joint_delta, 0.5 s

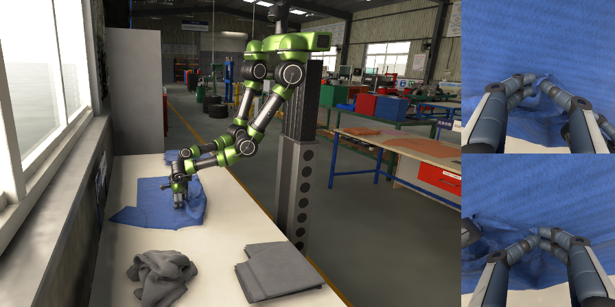R joints -12 10 70 39 -65 105, 523 -65 23, 0 0 -100, -26 -97 0, 0, tips 0 -5 141, 12 8 144, -12 7 144. L joints -14 23 52 42 -66 94, 572 28 24, 0 0 -100, 9 -100 0, 4, tips 0 11 143, 12 -11 145, -12 -11 145. Torso joints 766. Base. Camera 744 1498 746, -28 -92 -28, -96 29 3

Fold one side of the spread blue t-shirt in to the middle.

R499498507499497504500t500521487i500481491m500483491 L500497510498495504496t500475485i500521490m500522490 B500500500
